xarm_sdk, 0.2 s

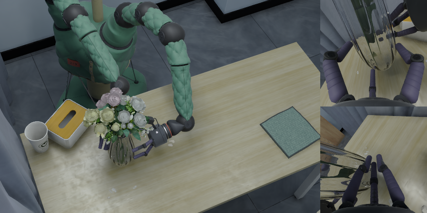R 644 347 117, 86 10 -49, 16 -98 7, 17. L 612 439 113, 72 -68 -14, -66 -73 15, 102. Camera 1367 752 1681, -53 -15 -84, -35 93 6
right.set_servo_cartesian([644.5, 347.1, 117.0, 171.6, -60.1, 16.4])
right.set_gripper_position(146)
left.set_servo_cartesian([612.0, 438.8, 113.5, 132.9, -77.9, 4.4])
left.set_gripper_position(850)

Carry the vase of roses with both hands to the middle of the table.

right.set_servo_cartesian([600.5, 418.9, 120.5, 171.9, -60.5, 27.3])
right.set_gripper_position(159)
left.set_servo_cartesian([560.6, 482.7, 115.9, 132.5, -77.9, 12.5])
